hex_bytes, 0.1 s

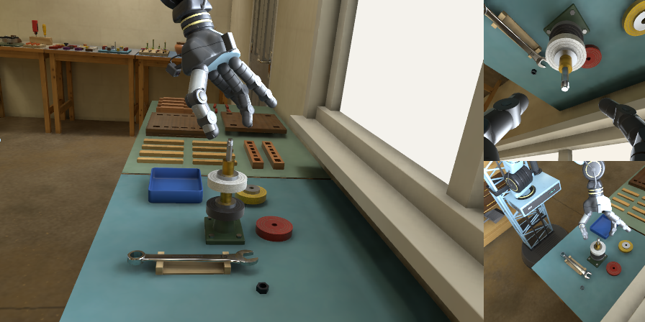R -8 196 756, 39 88 -26, 55 0 84, 94, tips 0 -60 176, 30 125 157, 0 57 178, -30 125 157. Camera 441, 3 34 94, 100 -8 0

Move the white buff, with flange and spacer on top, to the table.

847800882800800800616800800800800800800800800800800800800
